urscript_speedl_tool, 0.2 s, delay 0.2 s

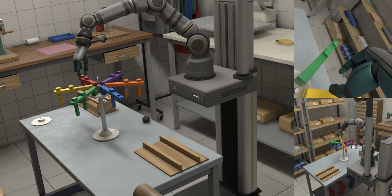R -312 472 1606, 0 100 4, -45 4 -89, 14, tips 13 21 104, 13 59 106, 5 36 59. Base. Camera 775, -3 35 94, 100 9 0

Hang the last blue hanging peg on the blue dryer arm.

speedl(in_tool([-0.133, -0.205, 0.016, -0.01, 0.01, 0.28]), a=5)
rq_move(208)
set_thumb([0.000, 0.000, 0.000])
set_index([0.000, 0.000, 0.000])
set_middle([0.000, -0.001, 0.005])
set_base([0.000, 0.000, 0.00])
